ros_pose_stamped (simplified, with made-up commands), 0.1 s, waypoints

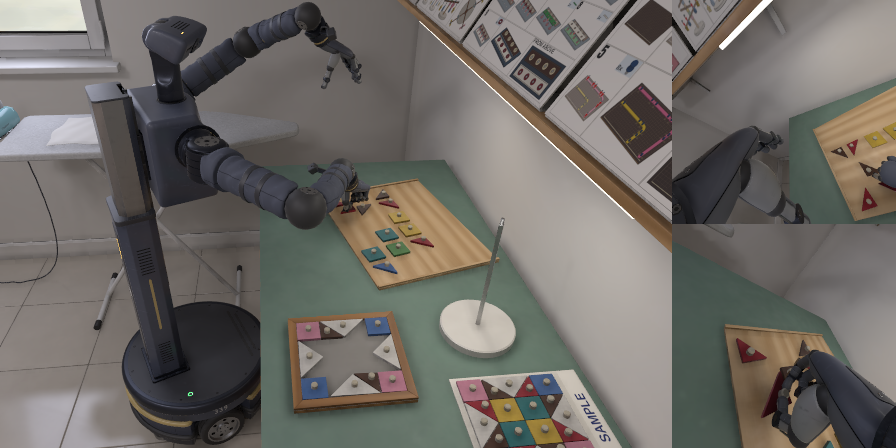R 496 -241 865, 4 2 -100, 81 58 4, 2, tips 18 33 106, 18 58 108, 7 44 67, -10 40 59, -21 39 54. L 539 -90 1218, 0 0 -100, -100 0 0, 96, tips 15 12 123, 21 -106 124, 4 -106 125, -13 -107 122, -28 -104 102. Base. Camera -251 -1422 1740, 42 72 -56, 87 -49 2
right_pose: {position: {x: 0.4965, y: -0.2414, z: 0.8646}, orientation: {x: 0.456, y: 0.890, z: 0.019, w: 0.011}}
right_gripper: {position: 0.0024}
right_thumb: {thumb_x: 0.0178, thumb_y: 0.0335, thumb_z: 0.1062}
right_index: {index_x: 0.0185, index_y: 0.0578, index_z: 0.1078}
right_middle: {middle_x: 0.0067, middle_y: 0.0440, middle_z: 0.0672}
right_ring: {ring_x: -0.0096, ring_y: 0.0400, ring_z: 0.0595}
right_little: {little_x: -0.0210, little_y: 0.0393, little_z: 0.0539}
left_pose: {position: {x: 0.5390, y: -0.0902, z: 1.2175}, orientation: {x: 0.707, y: -0.707, z: 0.000, w: 0.000}}
left_gripper: {position: 0.0960}
left_thumb: {thumb_x: 0.0151, thumb_y: 0.0120, thumb_z: 0.1231}
left_index: {index_x: 0.0211, index_y: -0.1057, index_z: 0.1242}
left_middle: {middle_x: 0.0040, middle_y: -0.1062, middle_z: 0.1253}
left_ring: {ring_x: -0.0125, ring_y: -0.1069, ring_z: 0.1216}
left_little: {little_x: -0.0281, little_y: -0.1044, little_z: 0.1022}
base: {forward: 0.0000, left: 0.0000, turn_left: 0.000}

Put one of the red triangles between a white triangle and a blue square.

right_pose: {position: {x: 0.4662, y: -0.2970, z: 0.8723}, orientation: {x: 0.457, y: 0.889, z: 0.019, w: 0.009}}
right_gripper: {position: 0.0000}
right_thumb: {thumb_x: 0.0184, thumb_y: 0.0377, thumb_z: 0.1039}
right_index: {index_x: 0.0195, index_y: 0.0519, index_z: 0.1046}
right_middle: {middle_x: 0.0067, middle_y: 0.0440, middle_z: 0.0642}
right_ring: {ring_x: -0.0097, ring_y: 0.0401, ring_z: 0.0582}
right_little: {little_x: -0.0210, little_y: 0.0403, little_z: 0.0519}
left_pose: {position: {x: 0.5384, y: -0.0906, z: 1.2179}, orientation: {x: 0.708, y: -0.707, z: 0.000, w: 0.000}}
